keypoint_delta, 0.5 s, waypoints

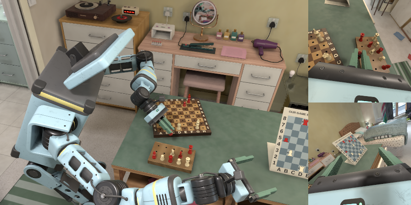R 356 679 526, 93 8 35, 34 15 -93, 110. L 93 821 878, 68 57 -46, -56 0 -83, 11. Base. Camera 1848, 1 60 80, 100 -2 0

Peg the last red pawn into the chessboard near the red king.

R500501501 L584494665525499537506499522 B500500500
